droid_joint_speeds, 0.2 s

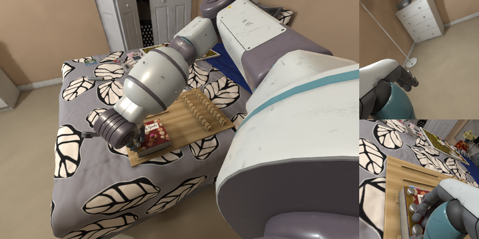R joints -45 121 49 134 52 -95 146, 549 -328 771, -1 0 -100, 42 -91 0, 26, tips 24 35 153, 34 81 155, 9 81 154. L joints 90 44 -23 105 49 -103 27, 789 338 1074, 0 0 -100, -100 0 0, 119, tips 22 14 152, 30 -130 154, 6 -130 154. Torso joints 355. Base. Head -60 45. Camera 200 -71 1307, 35 -61 -71, -87 -50 0

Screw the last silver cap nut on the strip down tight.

[0.05, -0.02, 0.01, 0.02, 0.04, -0.02, -0.03, 0.79, -0.001, 0.005, 0.001, 0.000, -0.007, 0.000, 0.003, -0.004, 0.005, 0.00, 0.00, 0.00, 0.00, 0.00, 0.00, 0.00, 0.00, 0.000, 0.000, 0.000, 0.000, 0.000, 0.000, 0.000, 0.000, 0.000, 0.000, 0.000, 0.000, 0.00, 0.00, 0.00]
